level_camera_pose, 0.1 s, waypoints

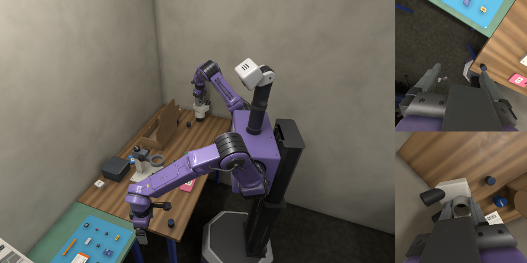R 31 916 1448, 0 100 -1, -70 -1 -71, 40. L -180 856 457, 0 100 0, 6 0 100, 94. Base. Camera 1084, 1 63 77, 100 -2 0
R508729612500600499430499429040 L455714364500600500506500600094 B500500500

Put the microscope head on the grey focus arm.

R505716608500600500452500412029 L455714363500600500506500600094
